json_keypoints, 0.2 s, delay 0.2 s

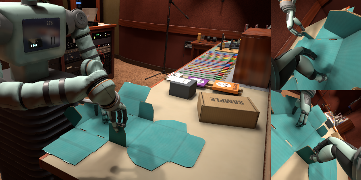R 553 -110 885, 9 0 -100, 1 100 0, 2, tips 12 31 105, 18 47 106, 3 45 106. L 401 -7 834, 1 0 -100, -90 43 -1, 61, tips 12 -2 104, 18 -76 105, 3 -76 105. Base. Camera 910 -662 1278, -44 82 -36, 87 49 4
{"right": {"points": [542.9, -110.7, 1004.2, 553.3, -121.5, 884.6, 553.5, -99.1, 884.7], "thumb": [12.5, 31.2, 105.1], "index": [17.8, 47.2, 105.5], "middle": [3.3, 45.3, 105.9]}, "left": {"points": [399.1, -7.4, 954.5, 364.0, 9.8, 834.0, 437.4, -24.7, 835.0], "thumb": [12.4, -2.4, 104.5], "index": [17.7, -76.1, 105.5], "middle": [3.4, -76.1, 105.1]}, "base": [0.0, 0.0, 0.000]}

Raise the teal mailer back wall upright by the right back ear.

{"right": {"points": [543.2, -112.9, 1003.9, 553.5, -123.1, 884.4, 553.6, -103.1, 884.3], "thumb": [14.2, 48.7, 98.5], "index": [16.9, 36.7, 101.6], "middle": [4.1, 37.7, 102.4]}, "left": {"points": [399.7, -7.1, 944.9, 361.7, 11.2, 824.7, 439.3, -25.1, 825.2], "thumb": [17.3, -0.3, 104.9], "index": [17.6, -76.7, 105.5], "middle": [3.4, -82.1, 106.1]}, "base": [0.2, -0.1, 0.000]}
